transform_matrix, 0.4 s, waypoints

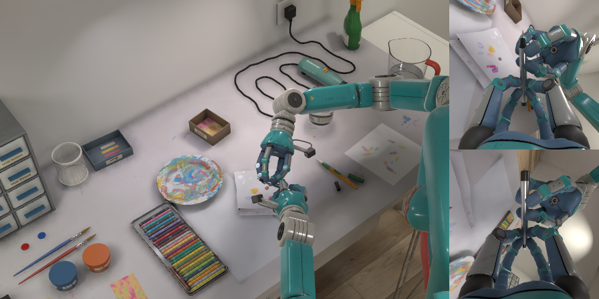R 478 -173 134, 16 92 -36, 38 28 88, 10, tips 0 -11 122, 13 0 122, 0 13 122, -11 0 122. L 432 -161 115, 16 -91 -38, 38 -30 87, 11, tips 0 11 123, 14 0 123, 0 -13 123, -11 0 122. Camera 362 917 1403, 14 -68 -72, -99 -14 -6
right matrix: -0.911 0.383 0.156 0.478 0.277 0.284 0.918 -0.173 0.307 0.879 -0.365 0.134; gripper: 0.010; thumb: 0.000 -0.011 0.122; index: 0.013 0.000 0.122; middle: 0.000 0.013 0.122; ring: -0.011 0.000 0.122
left matrix: 0.909 0.384 0.160 0.432 0.285 -0.296 -0.912 -0.161 -0.303 0.875 -0.379 0.115; gripper: 0.011; thumb: 0.000 0.011 0.123; index: 0.014 0.000 0.123; middle: 0.000 -0.013 0.123; ring: -0.011 0.000 0.122

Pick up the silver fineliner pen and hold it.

right matrix: -0.911 0.382 0.157 0.478 0.277 0.284 0.918 -0.173 0.306 0.879 -0.365 0.134; gripper: 0.000; thumb: 0.001 -0.002 0.118; index: 0.001 0.000 0.116; middle: 0.002 0.001 0.116; ring: 0.000 0.000 0.116
left matrix: 0.909 0.384 0.159 0.432 0.285 -0.296 -0.912 -0.161 -0.303 0.875 -0.378 0.115; gripper: 0.000; thumb: 0.000 -0.003 0.114; index: -0.009 0.000 0.109; middle: 0.000 0.009 0.109; ring: 0.007 0.000 0.110
